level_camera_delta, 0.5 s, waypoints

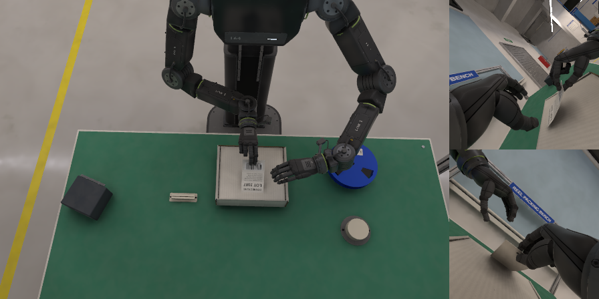R 84 1063 432, 2 57 -82, -2 -82 -58, 0, tips 13 34 104, 20 44 105, 5 44 105, -9 35 48, -18 35 44. L 167 1026 373, -65 75 -15, 72 67 17, 47, tips 13 -10 105, 18 -69 106, 4 -69 105, -11 -70 102, -23 -71 92. Base. Camera 1194, -1 91 41, 100 1 0

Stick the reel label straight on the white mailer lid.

R500526525500500500500t501504499i499498500m500497498r500500500l500500500 L500500500500500500501t499500500i500500500m500501500r500500500 B500500500
